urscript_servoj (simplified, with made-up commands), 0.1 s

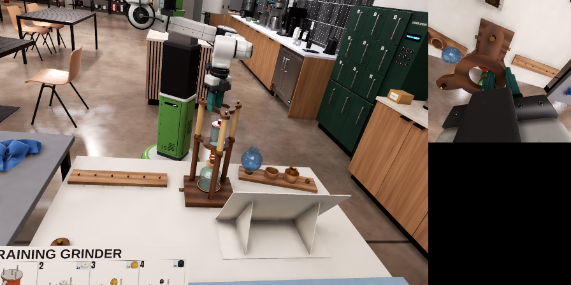R joints -122 82 88 99 -83 -93 -36, 477 436 424, 0 0 -100, 86 -50 0, 26. Torso joints 602. Base. Camera 1464 766 818, -85 -26 -47, -37 92 15
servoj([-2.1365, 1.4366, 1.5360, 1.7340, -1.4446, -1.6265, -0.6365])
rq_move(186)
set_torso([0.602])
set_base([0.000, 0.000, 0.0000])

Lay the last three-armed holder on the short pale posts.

servoj([-2.1369, 1.4334, 1.5379, 1.7332, -1.4411, -1.6249, -0.6355])
rq_move(140)
set_base([0.000, 0.000, -0.0001])
